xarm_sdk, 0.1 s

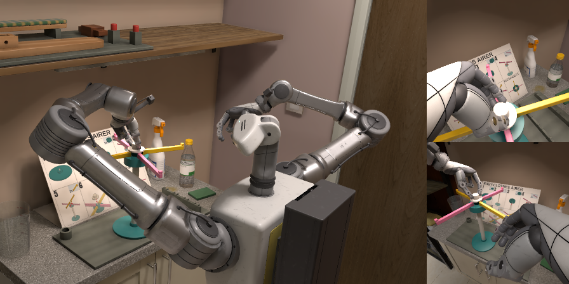R 333 -254 365, -6 58 -81, 100 10 0, 34, tips 15 26 134, 25 76 135, 7 76 136, -11 43 71. L 564 -56 334, -14 -40 -91, -95 32 1, 20, tips 15 -31 134, 26 -66 135, 7 -68 135, -11 -46 60. Base. Camera -482 1005 922, 53 -77 -36, -80 -59 8
right.set_servo_cartesian([332.8, -254.4, 365.3, 179.9, -35.5, 95.8])
right.set_gripper_position(276)
right.move_thumb(14.5, 25.9, 134.0)
right.move_index(25.3, 75.5, 135.4)
right.move_middle(7.3, 76.0, 135.8)
right.move_ring(-11.1, 43.4, 71.4)
left.set_servo_cartesian([564.1, -56.2, 334.1, 179.6, -24.8, -108.3])
left.set_gripper_position(164)
left.move_thumb(15.3, -30.6, 133.9)
left.move_index(25.9, -66.1, 135.5)
left.move_middle(7.1, -67.6, 135.0)
left.move_ring(-10.8, -46.2, 60.0)
base.move(0.0, 0.0, 0.0)

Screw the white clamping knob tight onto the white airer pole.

right.set_servo_cartesian([332.3, -255.4, 365.3, 179.9, -35.6, 95.8])
right.set_gripper_position(280)
right.move_thumb(14.3, 25.1, 134.2)
right.move_index(25.3, 75.6, 136.0)
right.move_middle(7.2, 76.2, 135.8)
right.move_ring(-11.1, 43.4, 71.5)
left.set_servo_cartesian([565.5, -57.8, 333.2, 180.2, -25.6, -130.1])
left.set_gripper_position(42)
left.move_thumb(10.4, -43.0, 130.7)
left.move_index(24.3, -58.0, 133.2)
left.move_middle(6.8, -63.1, 133.7)
left.move_ring(-10.8, -46.0, 60.4)
base.move(-0.1, -0.1, 0.0)
